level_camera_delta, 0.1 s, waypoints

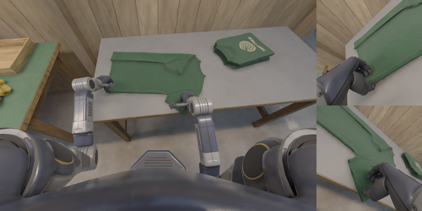R 142 603 319, -1 100 1, -2 -1 100, 30, tips 15 24 124, 21 69 125, 4 69 125, -12 70 122, -28 72 109. L -299 611 442, 1 100 6, -4 6 -100, 27, tips 15 -26 124, 21 -69 126, 4 -68 125, -12 -69 122, -28 -71 109. Base. Head 0 62. Camera 629, 0 88 47, 100 0 0

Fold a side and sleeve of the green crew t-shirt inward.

R500502500501499500499t500500500i500500500m500500500r500500500l500500500 L499505500500500500499t500500500i500500500m500500500r500500500l500500500 B500501500 E500496
